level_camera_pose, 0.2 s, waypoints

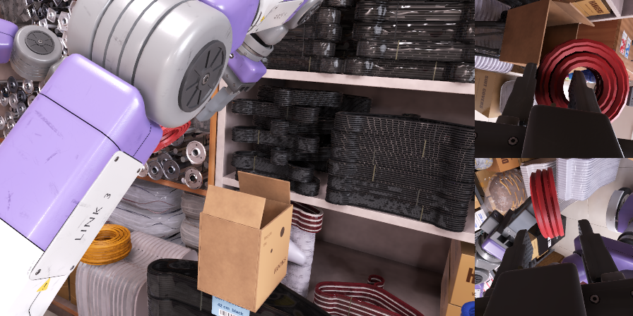R -66 68 626, -61 72 33, 63 70 -34, 52. L -158 144 678, 77 60 19, 63 -70 -33, 38. Camera 1264, 1 25 97, 100 -6 0
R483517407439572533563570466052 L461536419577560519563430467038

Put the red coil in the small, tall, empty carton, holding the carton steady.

R483517407438571534562571466052 L461536418578560519562429467028
